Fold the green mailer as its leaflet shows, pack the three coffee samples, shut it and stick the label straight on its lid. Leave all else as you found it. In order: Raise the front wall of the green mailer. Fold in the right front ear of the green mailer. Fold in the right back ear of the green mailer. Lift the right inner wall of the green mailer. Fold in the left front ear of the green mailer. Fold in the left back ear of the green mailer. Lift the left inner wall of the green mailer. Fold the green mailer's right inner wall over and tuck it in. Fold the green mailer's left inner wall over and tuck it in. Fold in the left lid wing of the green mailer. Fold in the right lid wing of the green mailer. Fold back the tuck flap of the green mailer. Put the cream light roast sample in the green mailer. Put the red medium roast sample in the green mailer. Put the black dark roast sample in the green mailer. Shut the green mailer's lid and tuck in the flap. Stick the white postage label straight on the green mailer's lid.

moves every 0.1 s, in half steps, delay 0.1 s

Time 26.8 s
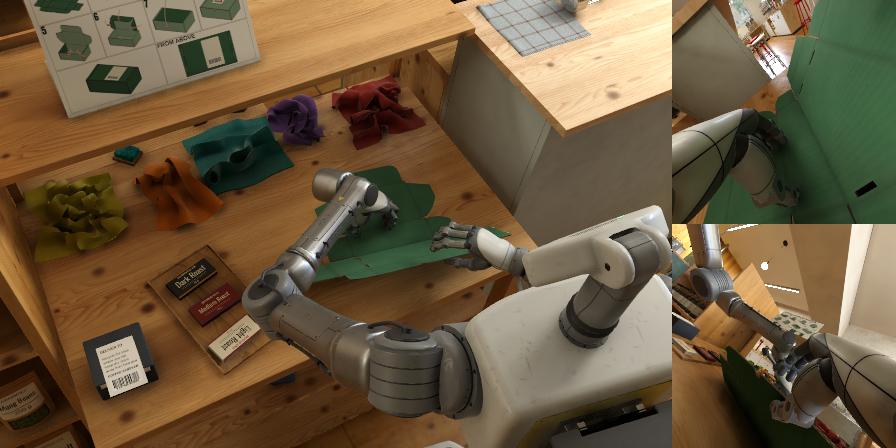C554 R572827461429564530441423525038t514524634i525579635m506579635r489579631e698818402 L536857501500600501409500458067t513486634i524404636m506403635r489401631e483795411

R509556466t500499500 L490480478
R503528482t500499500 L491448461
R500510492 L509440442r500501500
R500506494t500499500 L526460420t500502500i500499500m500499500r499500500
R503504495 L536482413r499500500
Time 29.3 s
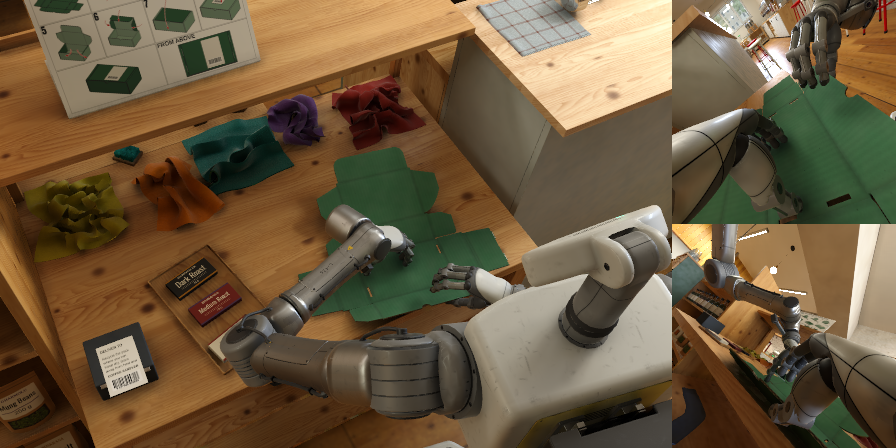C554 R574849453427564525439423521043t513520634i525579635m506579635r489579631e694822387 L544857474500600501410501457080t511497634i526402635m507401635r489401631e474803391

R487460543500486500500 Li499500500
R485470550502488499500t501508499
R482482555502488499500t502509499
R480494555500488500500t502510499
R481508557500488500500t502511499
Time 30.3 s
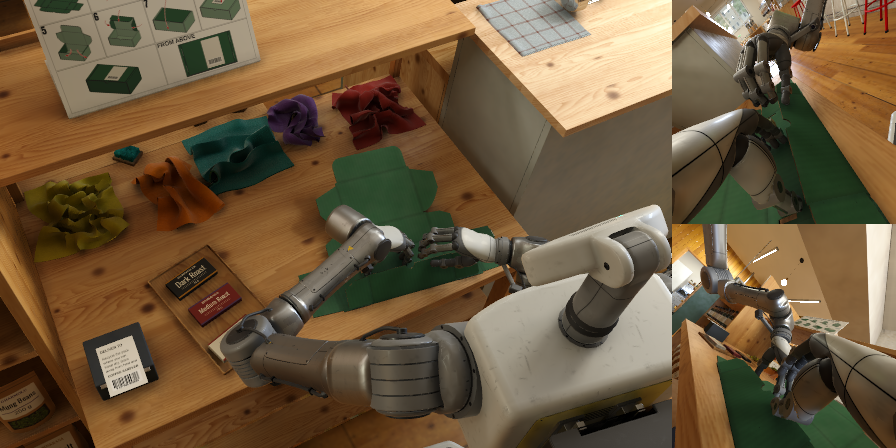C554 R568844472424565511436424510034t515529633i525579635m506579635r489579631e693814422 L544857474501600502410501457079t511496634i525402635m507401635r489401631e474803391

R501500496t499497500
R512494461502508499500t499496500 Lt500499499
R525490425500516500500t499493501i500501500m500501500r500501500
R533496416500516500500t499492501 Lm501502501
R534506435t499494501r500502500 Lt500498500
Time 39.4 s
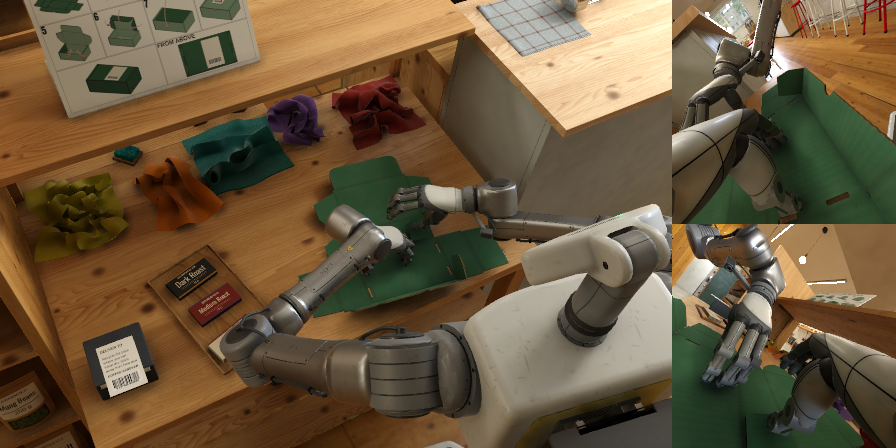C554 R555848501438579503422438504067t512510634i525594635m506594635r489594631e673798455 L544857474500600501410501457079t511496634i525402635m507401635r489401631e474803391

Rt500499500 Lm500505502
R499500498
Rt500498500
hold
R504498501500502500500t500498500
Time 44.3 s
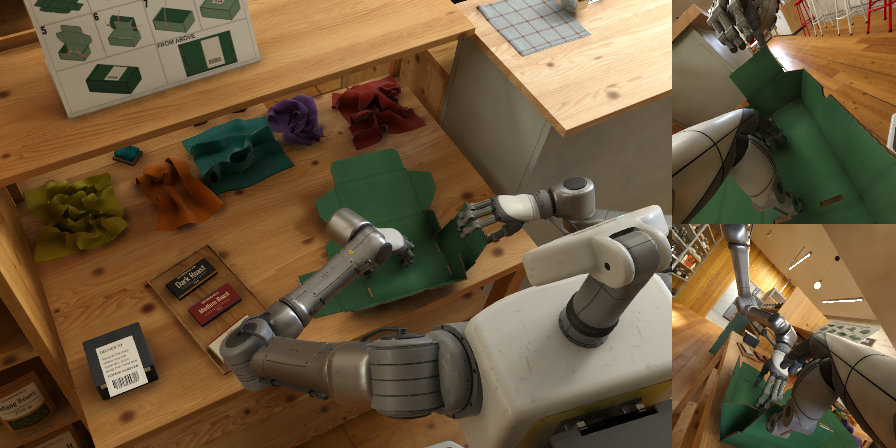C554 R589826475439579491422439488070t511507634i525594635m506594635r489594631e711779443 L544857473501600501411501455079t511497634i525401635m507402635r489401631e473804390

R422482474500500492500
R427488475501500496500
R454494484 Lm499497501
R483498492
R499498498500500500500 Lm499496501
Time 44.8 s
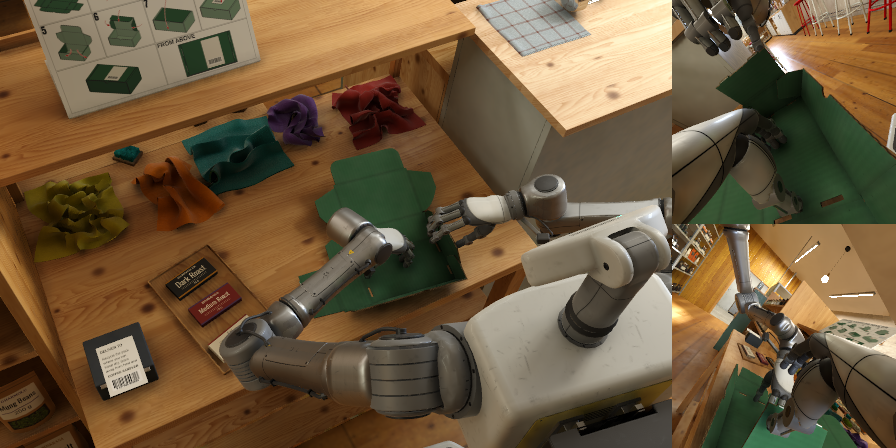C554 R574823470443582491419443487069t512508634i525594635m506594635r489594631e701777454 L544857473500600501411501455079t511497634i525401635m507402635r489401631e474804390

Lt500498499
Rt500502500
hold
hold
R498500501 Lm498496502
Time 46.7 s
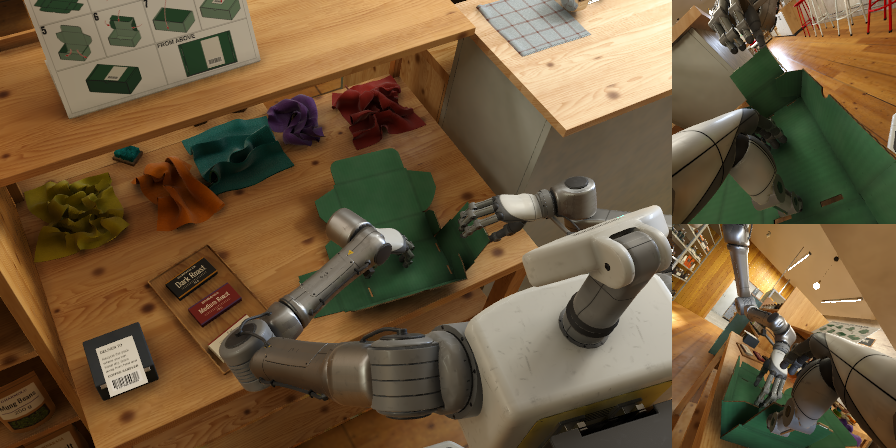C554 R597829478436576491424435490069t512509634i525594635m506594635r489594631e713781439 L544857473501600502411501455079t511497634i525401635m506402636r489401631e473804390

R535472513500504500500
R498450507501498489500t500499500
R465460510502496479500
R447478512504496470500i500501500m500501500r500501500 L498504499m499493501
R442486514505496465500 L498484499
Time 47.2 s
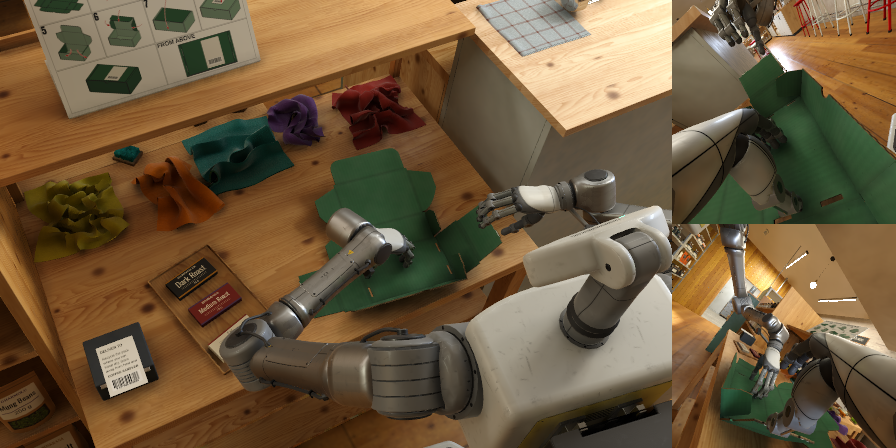C554 R601824481440580493421439490069t512508634i525594635m506594635r489594631e715774442 L544857473501600502411501455079t511497634i525401635m506402635r489401631e473804390

R442488514506496463500t500499500 L489462497499498498500
R441486512506496463500m500501500r500501500 L477446492503498495500t500501499m500502499
R440492506507498465500t500499500i500501500 L456444483506500490500t500501500i500501500m501501499
R435504499507498467500 L430444480510500483500t500502500m501503499
R435526489506496469500t500499500m500501500r500501500 L416446475510500476500t500501500i500502500m501504499r500501500
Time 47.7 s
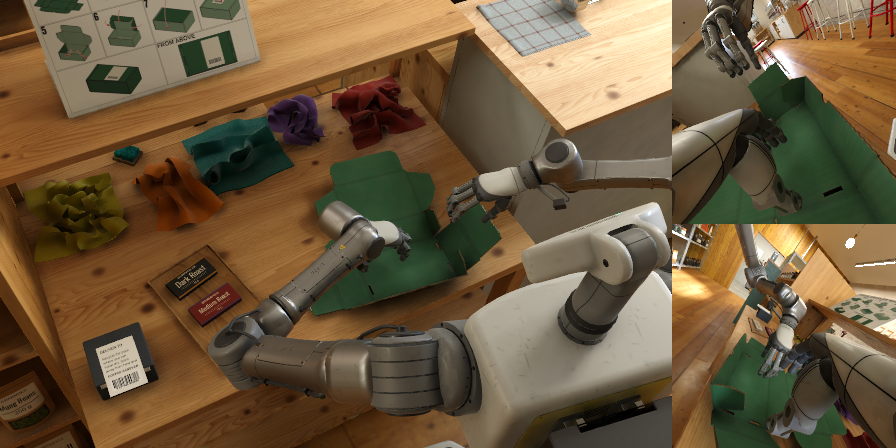C554 R587822485469595496406468485071t511507634i525594635m506595635r489595631e700754464 L539848472504600503411505455079t511495634i525401635m506398636r489401631e467800387

R432548477505496472500 L415448472511498474500
R431562467504498476500 L434454462513498473500t500501500m501500500r500502500e457478421
R432568463504498478500 L458464447515498473500t500492500i500505500m500501500e472490412
R443566466503498482500t500499500i500501500 L483470430515500471500t500499500i500501500m500502500e482498405
R457560472503498487500 L499476419516500469500t500496500i500503500r500501500
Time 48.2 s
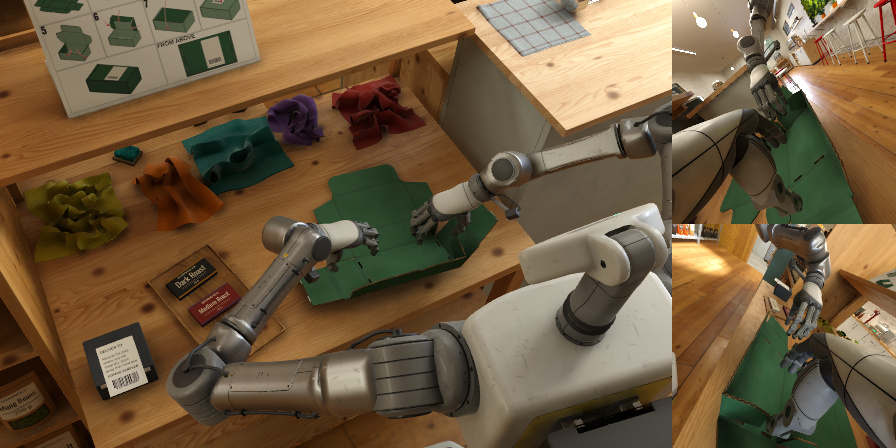C554 R570836480493600499402493482073t511506634i525595635m506596635r489596631e670743480 L522835463526595515416530456077t511495634i525404635m507400635r489403631e454793366

R478554479502498491500 L510480414516498467500t500489500i500506500m500506500r500502500
R495546489 L514484415516498467500t500501500i501500500m500503500
R505542495 L522498423516500469500t500502500i500499500
R507542494 L539518437516500469500
R507542494 L548542458515500471500t500501499m500501500r500501500
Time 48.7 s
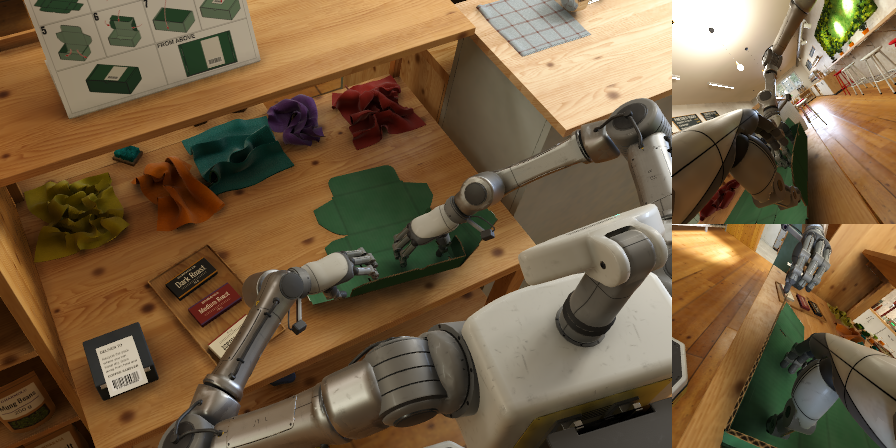C554 R564851476500600500402500481074t511506634i525596635m506596635r489596631e656750482 L525830441553579530430561463069t512491634i525406635m507406635r489405631e459799334

R505542495 L548560478511500474500
R503530497 L533568499508500483500
R503516497 L512568520
R506516498m500502501 L497552526499500498500
L495528518
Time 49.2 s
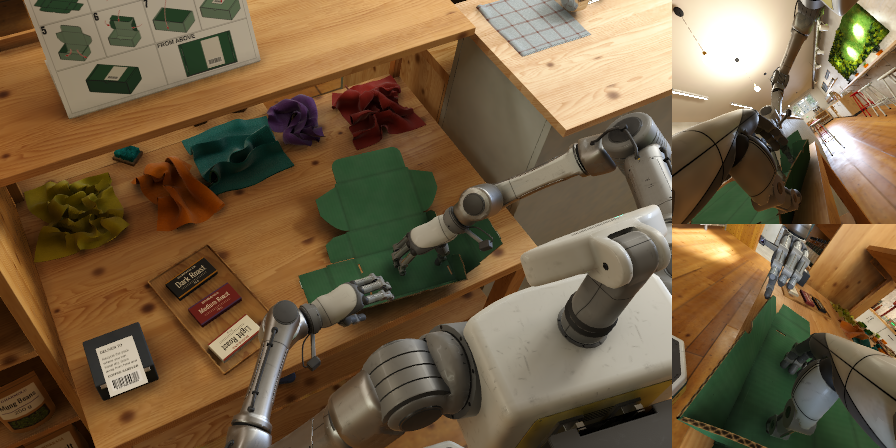C554 R564857475499600500402499481074t511505634i525596635m506595635r489596631e656755481 L534844439565567537441574468069t512491633i525406635m507406635r489405631e473812332

Ri499501500 L498510507
L501502502
Rm500503501
Rt500501501
Ri499501501
Rm501503502
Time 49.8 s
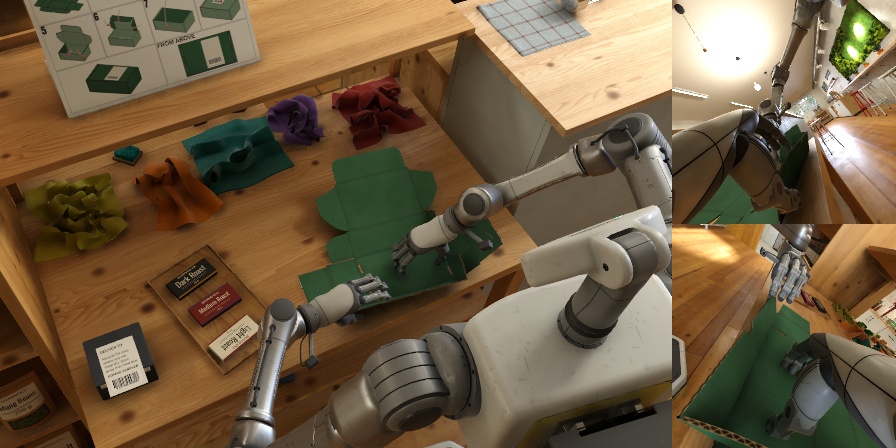C554 R564857475499600500402499481074t511505634i525596635m506595635r489596631e656755481 L533848442565567536442574468069t512491633i525406635m507406635r489405631e474814335

Rm501504502
L503498503
Rt500503500i500499500m500500501
Rt500510500i500495500m500498500
Rt501518499i499491500m500495500
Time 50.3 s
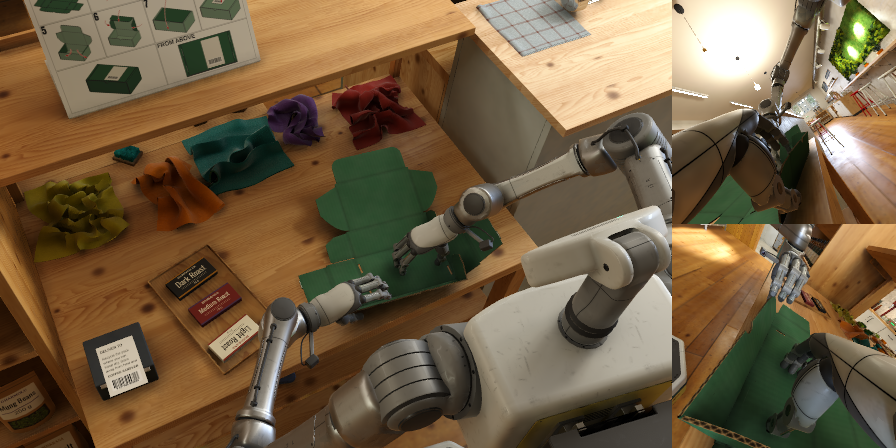C554 R564857475499600500402499481073t511506634i525596636m507595635r489596631e656755481 L533848442565567536441574468069t512491633i525406635m507406635r489405631e474814335

Rt501520499i499490500
Rt501516499i499492500m500496500 L501498504
Rt500510500i500494500m500498500 L498490521
Rt500505500i500496500m500499500 L492482539500502500500e486496541
Rt499502500i500498500m500501500 L495478549e487494549
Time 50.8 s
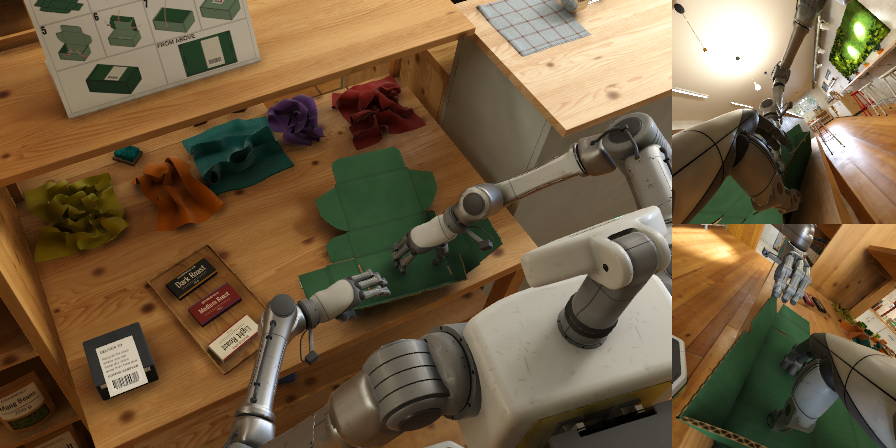C554 R564857475500600500402500481066t512512634i525594636m507593635r489596631e656755481 L533847445565567536442574468069t512492633i525406635m507406635r489405631e474814337

Rt499500500 L501478549t500500501e491498548
Rt499499500i500499500m500502500 L515476548t500500501
Rt499498500 L528478542
Rt499497500i500501500 L540484532
L550490522t500497500
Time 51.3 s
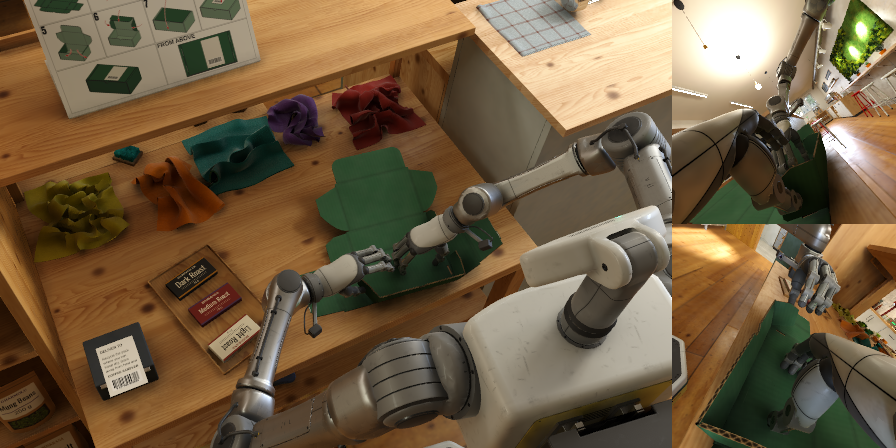C554 R564857475500600500402500481066t512511634i525594635m507593635r489596631e656755481 L536842457566567535441574468072t511494634i525406635m507406635r489405631e472814349

Rm500502501 L555496512t501496500
Rt499496500 L556502501
L553512489t501496500
L547518483
L530512488
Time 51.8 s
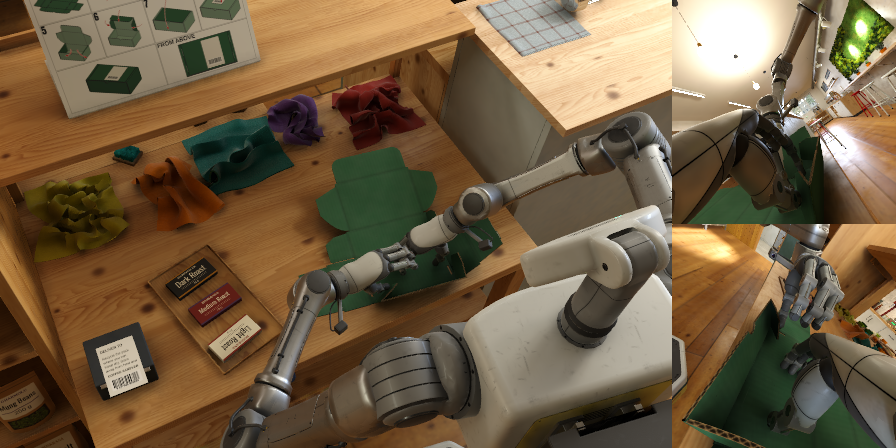C554 R564857475500600500402500481067t512511634i525594635m507594635r489596631e656755481 L550843457565567535441574468068t512491634i525406635m507406635r489405631e477818352

hold
hold
L500500500
hold
hold
Lt500501500
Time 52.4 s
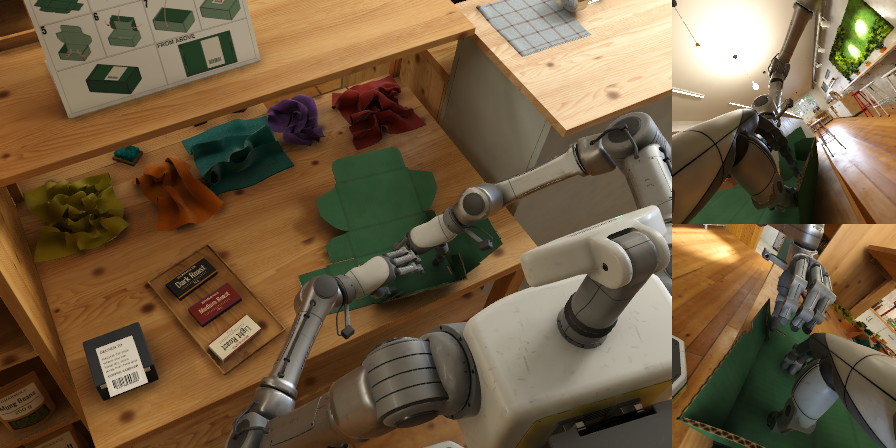C554 R564857475500600500402500481067t512511634i525594635m507594635r489596631e656755481 L552844457565567536441574468068t512490634i525406635m507406635r489405631e478818351

L484490488e485488490
L455476465e467474463
L431474467500498500500t500502500
L420488497500494500500
L418504535500490500500
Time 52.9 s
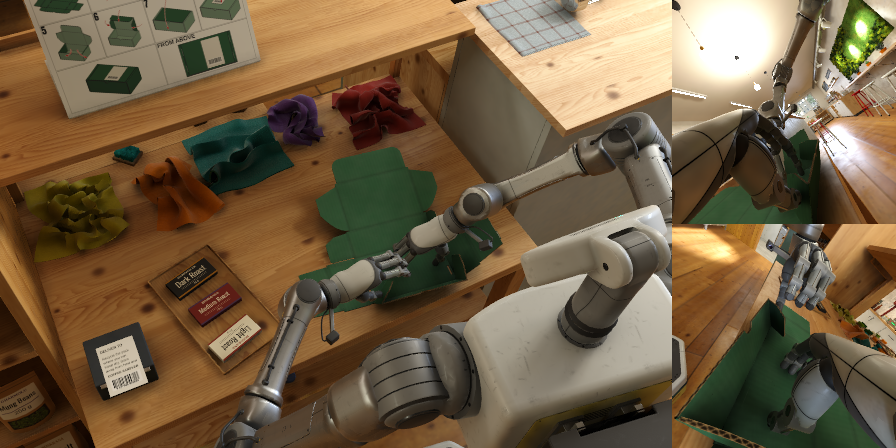C554 R564857475499600500402500481067t512511634i525594635m507594635r489596631e656755481 L541840452565567537441574468069t512491634i525406635m507406635r489405631e473814345

L423514561500488500500
L426516570500486500500
L427516572498484501500e499500550
L431518575498486501500e499498558
L439520581501488502500e508498573
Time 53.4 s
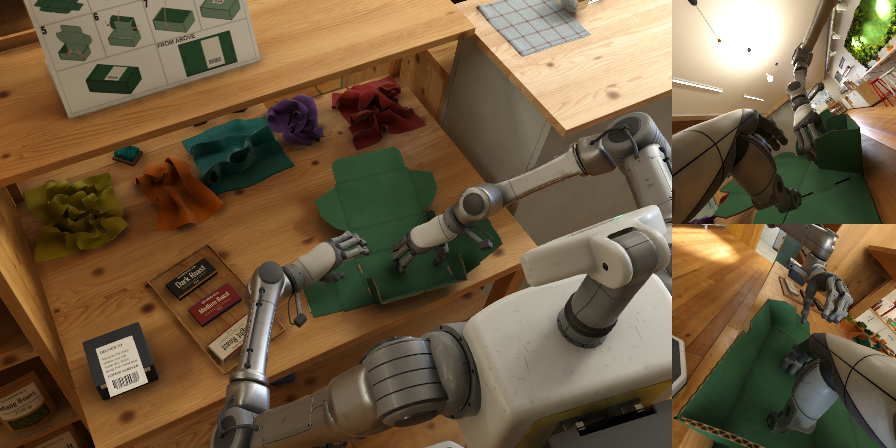C554 R564857475499600500402500481067t512511634i525594635m507594635r489596631e656755481 L520844468560567544446574460069t512492634i525406635m507406635r489405631e472814353

L451522586501492502500e513498586
L462522587e516494597
L474518571e515492583
L488510539e509492549
L495504514
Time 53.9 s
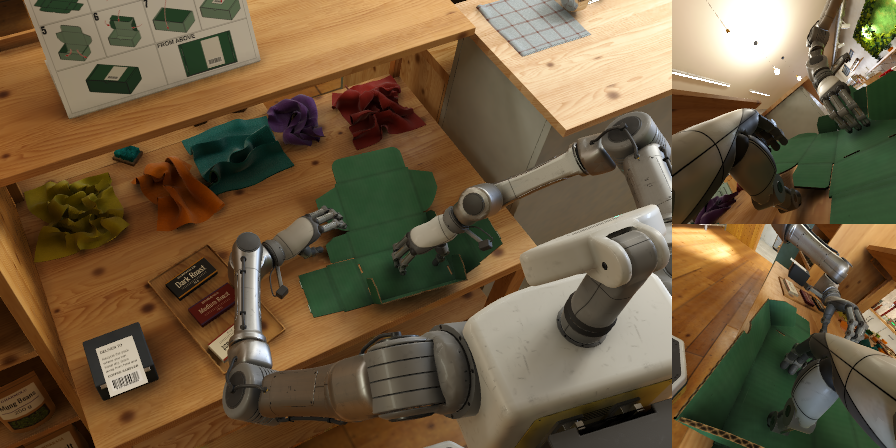C554 R564857475499600500402500481067t512511634i525594635m507594635r489596631e656754481 L509849490559567546448575459069t512492634i525406635m507406635r489405631e476812376

hold
hold
L502498499
hold
L514498505
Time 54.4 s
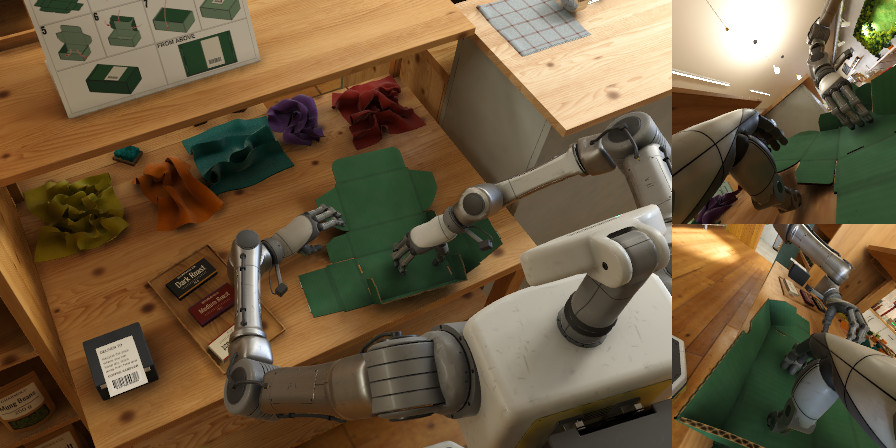C554 R564857475499600500402499481067t512511634i525594635m507594635r489596631e656755481 L509849490558567546448574458069t512492634i525406635m507406635r489405631e476812376

L536498511
L548490508
L541478491
L533466478t500499500
L533462470
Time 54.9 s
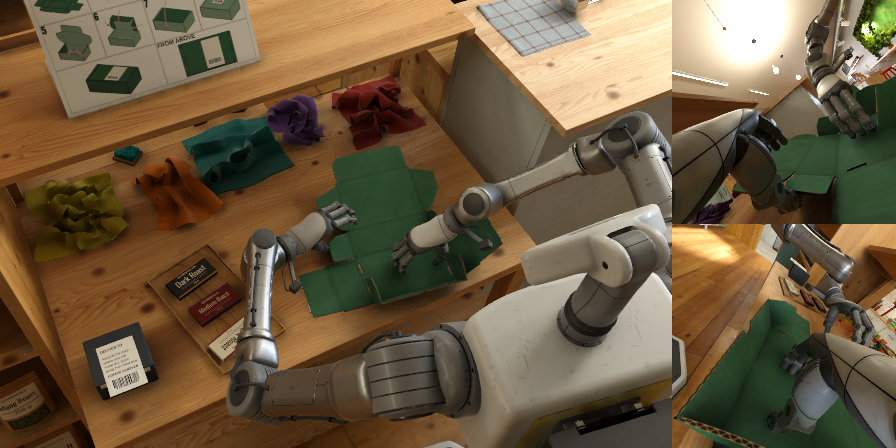C554 R564857475499600500402500481067t512511634i525594635m507594635r489596631e656755481 L518845489558567546447574458071t511493634i525406635m507406635r489405631e477814373

L539464477498498501500t500498500e480494472
L549472489495498504500
L555482503494498508500
L557492518494498510500t500497500
L554504529492498510500
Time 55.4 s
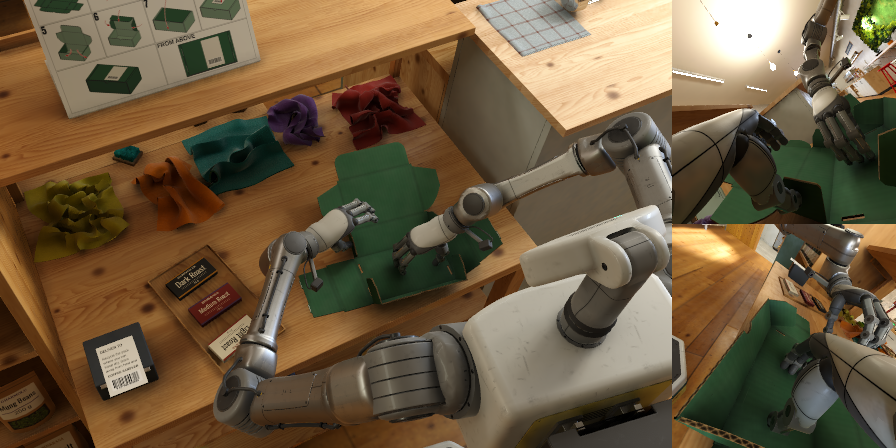C554 R564857475499600500402499481067t512511634i525594635m507594635r489596631e656755481 L530840487553572544444569454070t511493634i525406635m507406635r489405631e472811371

L547516535492496508500
L539528535492496508500
L534538532494498508500
L525532522496500507500
L513518509
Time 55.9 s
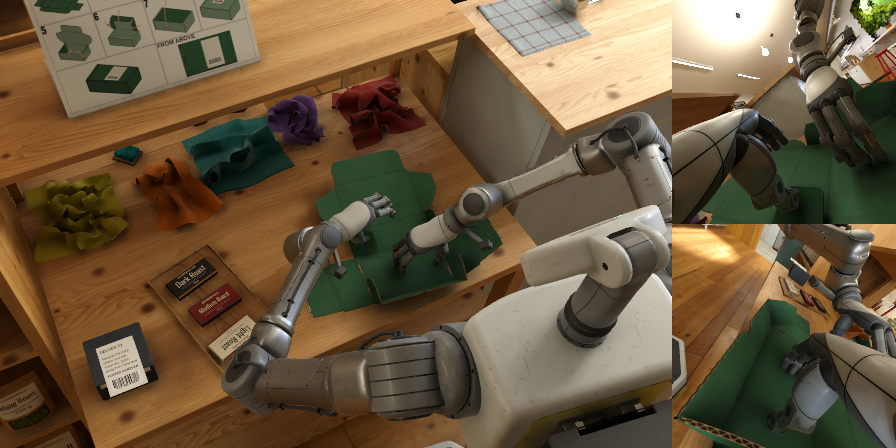C554 R564857475499600500402499481067t512511634i525594635m507594635r489596631e656755481 L539846495548578540441563449068t512491634i525406635m507406635r489405631e475810380

hold
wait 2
Lt500501500
L498498499
L470478488504500493500t500502500
R505514496 L439460475511502487500
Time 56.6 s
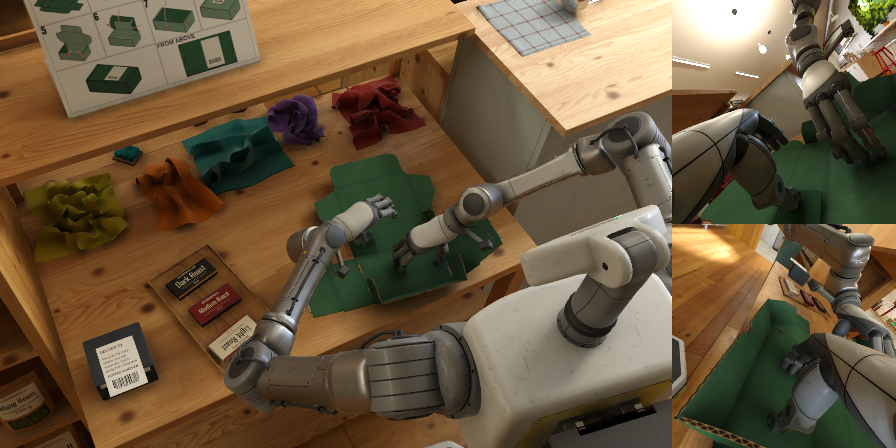C554 R564857475499600500402499481067t512511634i525594635m507594635r489596631e656755481 L539848496547579540440562449067t512490634i525406635m507406635r489405631e476810382

R505498496 L420466464513500486500
R507482496 L413482456509498489500e485504444
R506466498 L415494447506494492500e482502436
R504460499t500498500i500501500m500501500 L417498440505490495500e483500432
R501472496 L418504437505488496500e489502430
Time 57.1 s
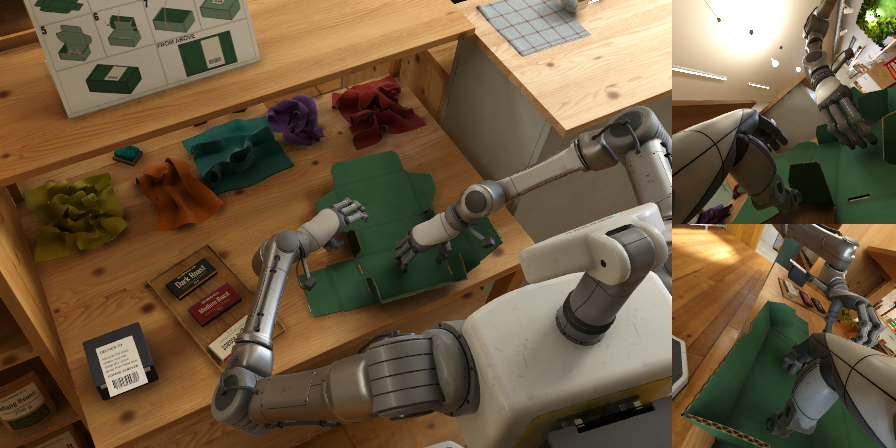C554 R565853475500600500402500481072t512507634i525595635m507596636r489596631e657749482 L518841485553570548448571453069t512492634i525406635m507406635r489405631e470811363

R501486498500502500500 L421504439503488497500e492500434
L425508438501490498500e495500437
L436510435501494498500e498500440
L461514426501502498500e502500446
L483520416501510498500e505500449
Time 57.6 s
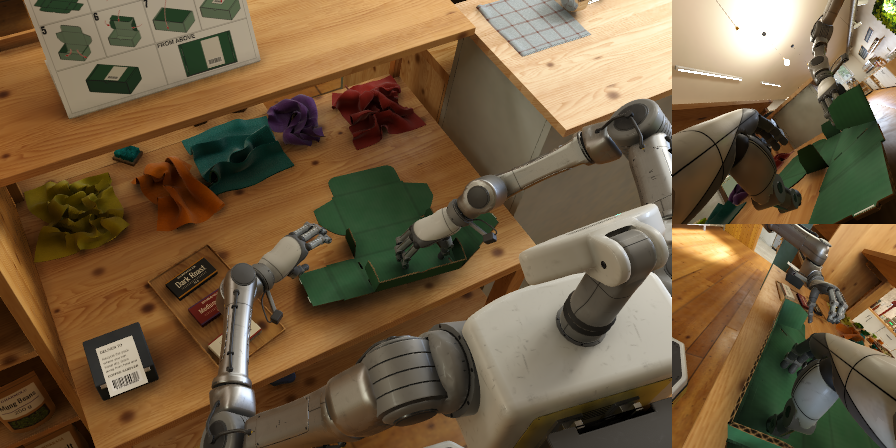C554 R565850475500600500402500482074t511506634i525596635m507596635r489596631e657747482 L498843469550568554454574451069t512492634i525406635m507406635r489405631e469811345

L500524409500516500500e505498451
L511524412500520500500e503498458
L526518437500516500500e505500474
L538514467500512500500e508504490
L550508492
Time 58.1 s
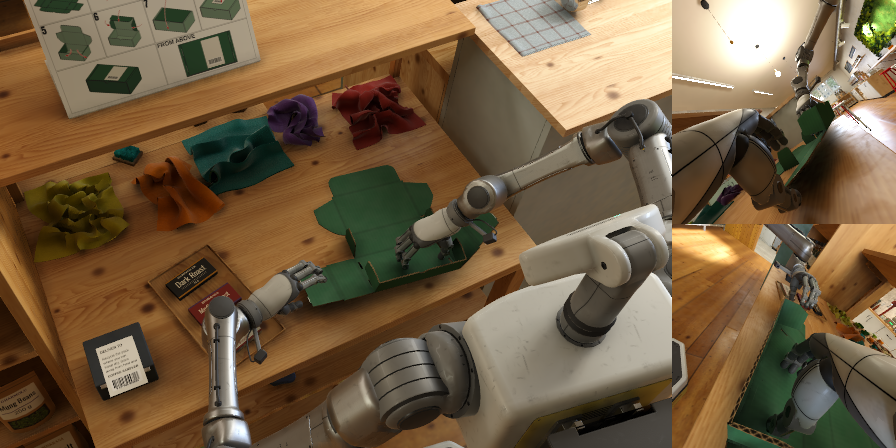C554 R565850475500600500402500482074t511506634i525596635m507596635r489596631e657747482 L500849448557567548448574458069t512492634i525406635m507406635r489405631e470811334

L552502508
L538500510
L518498505
L506498500
hold
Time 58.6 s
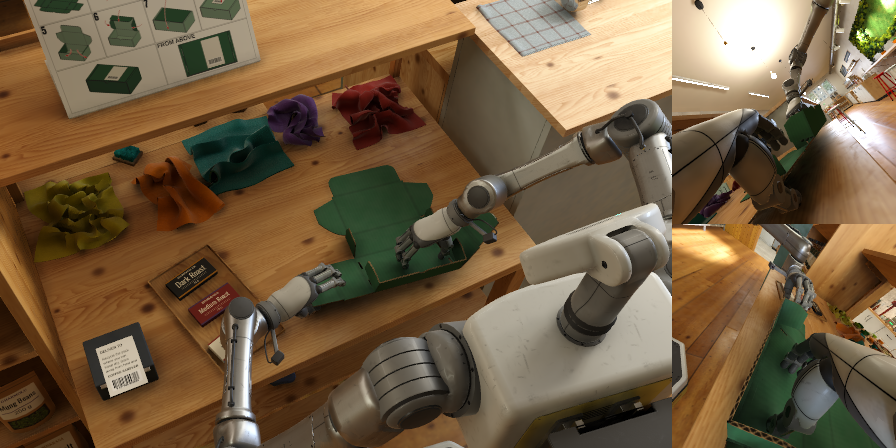C554 R565850475500600500402500482074t511506634i525596635m507596635r489596631e657747482 L509850450558567547448574458069t512492634i525406635m507406635r489405631e472812335

hold
hold
hold
R505498496 L503498497
hold
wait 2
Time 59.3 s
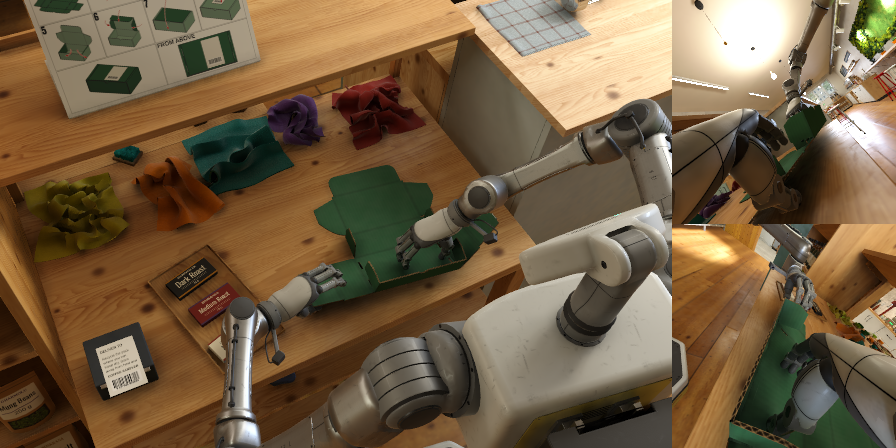C554 R565850475500600500402500482074t511506634i525596635m507596635r489596631e657747482 L509850449558567547448574458069t512492634i525406635m507406635r489405631e472812335

R504516499
R504534499 L504498499
R506542498 L506498498
R506538498 L508494498
R503524497e506534492 L514472498495506505500
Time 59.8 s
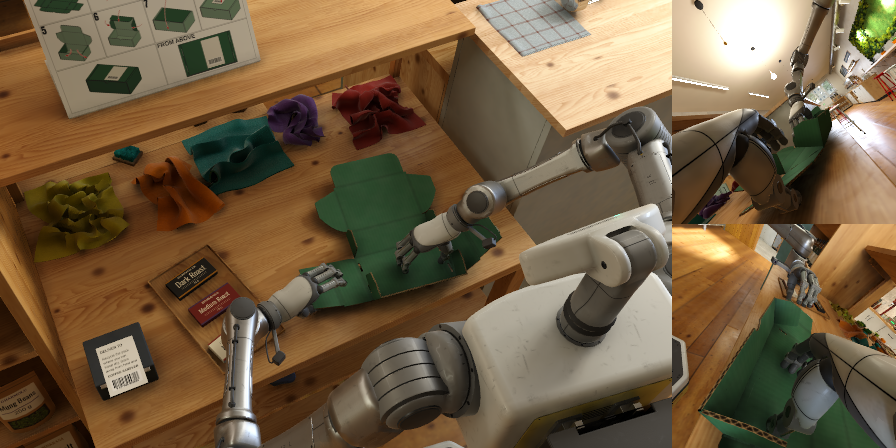C554 R566856475500600500402500482074t511506634i525596635m507596635r489596631e657753481 L509850449558567547447574458069t512492634i525406635m507406635r489405631e472812335

L520448499492514508500
L529432507492516510500
L536430511492514510500e450456530
L545432514494512510500e456458537
L554436516494510508500e464466543
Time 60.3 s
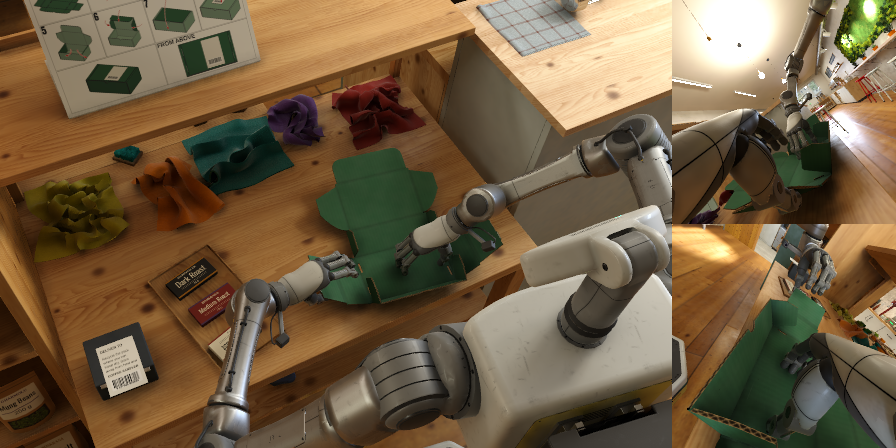C554 R566857475499600500402499482074t511505634i525596635m507595635r489596631e658755481 L515837450557573537438568460071t511493634i525406635m507406635r489405631e463804338

Rm500502501 L562444520496508507500t500498500e474474549
Rt500502501i501501500 L567454523496508509500
L571464524496504509500
L575472525496502507500t500497500
L578482526497500505500
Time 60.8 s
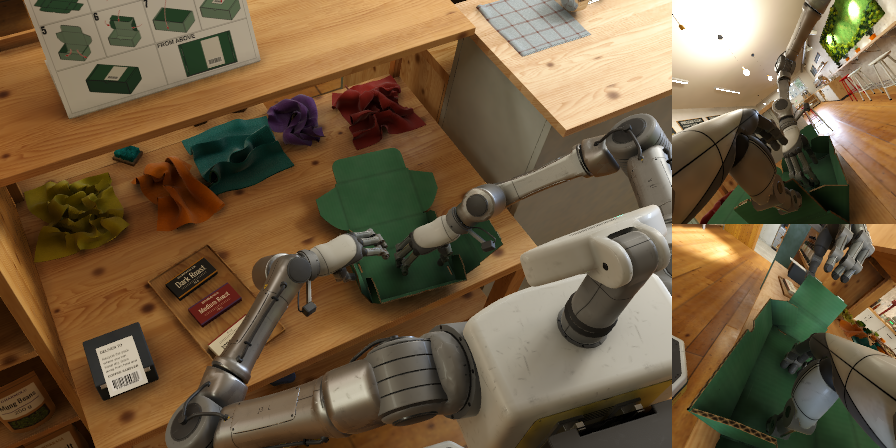C554 R566857475499600500402499482074t511505634i525596635m507595635r489596631e658755481 L531825455553580529430560462071t511493634i525406635m507406635r489405631e456797351

Ri500501500m499502502 L573490523499500504500t500497501
Rm499503502 L547494514
L518496505
R505516496 Lt500497500
Rt500501500
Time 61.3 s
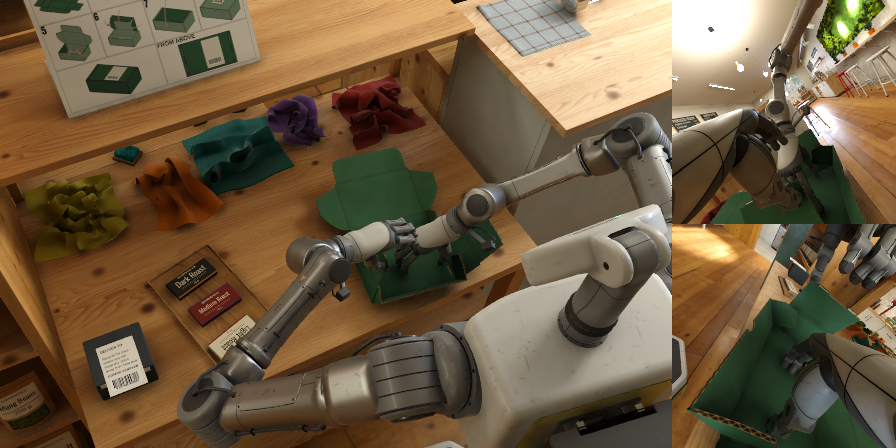C554 R566857475499600500402499482074t511506634i525597635m507596635r489596631e658755481 L545822459550582528428557461069t512492635i525406635m507406635r489405631e459800361

L502500499
hold
Rt500502499 L479502491499500498500
Rm499504501 L436508478501500496500
L406520466504498493500t500500499
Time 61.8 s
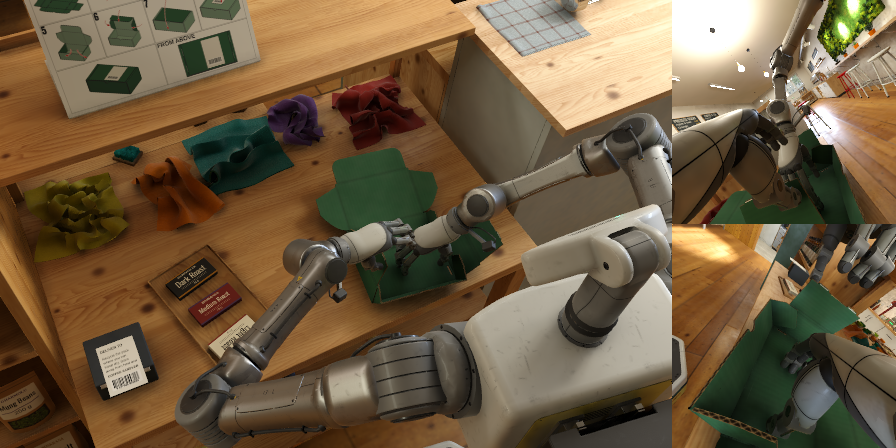C554 R566857475499600500402499482074t511506634i525597635m507596635r489596631e658755481 L542823458551581528428558461067t512490634i525406635m507406635r489405631e458799360

Rm499503502 L397532464506498490500
Ri500499500m499503502 L402536467505496488500t500501499
Rt500502501 L429528476504494491500t500502500
L468514488
hold
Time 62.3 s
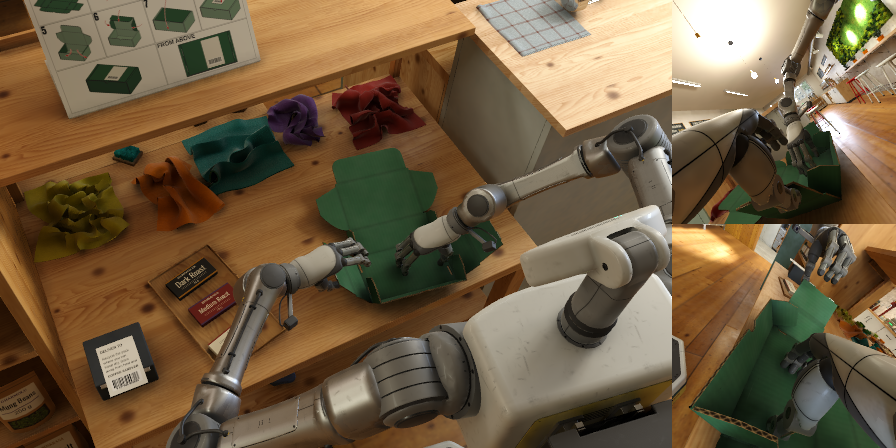C554 R566857475499600501402499482074t511505634i525596635m506596635r489596631e659756480 L519829450556575534435566461069t512492633i525406635m507406635r489405631e457798342

hold
R502500499500500500500m499504502 L502500499500500500500
hold
Rt500501500 L502498499
Rt500499500m500502500
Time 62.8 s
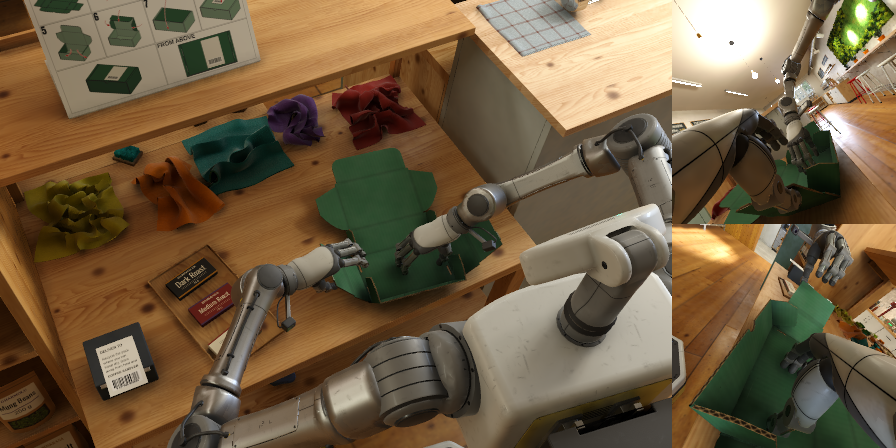C554 R566857475498600501402498481073t511507634i525596635m506598637r489596631e659755480 L519830451556576533435566461070t512492634i525406635m507406635r489405631e457798342

hold
hold
Rt500498500
Rm501500500
R503508497499500498500 L488504493502498499500
R505516496499500496500m501499499 L470510490501496498500t500499500i500501500r500501500
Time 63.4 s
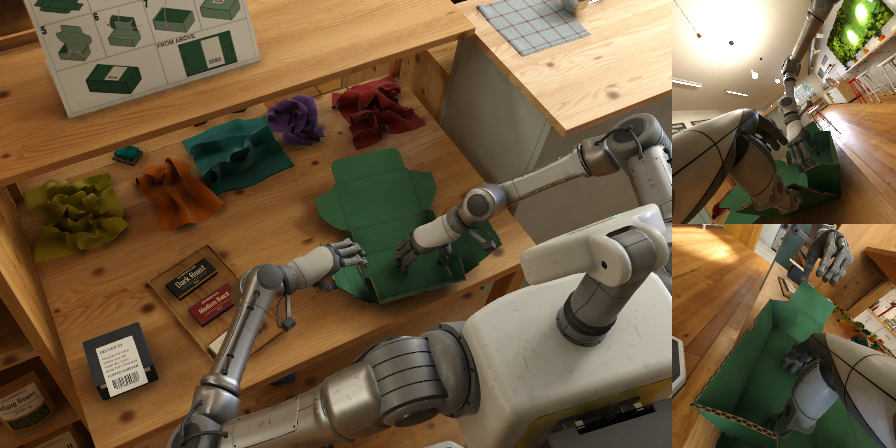C554 R565857475498600501402498482075t511506634i525596635m506598636r489596631e659755480 L518830451556575534435566461070t512492634i525406635m507406635r489405631e457798342

R507518496 L471484493499498498500
Rm500498500 L489450505494504502500t500498500i500502500m500501500
Rt500499500 L501450525486510508500t500497500r500503500
R509518495i500501500m500498501 L505472540477512513500t501488500i500506500m500503500r500506500
Rm500497501 L503486549471514514500t500497500i500503500r500502500
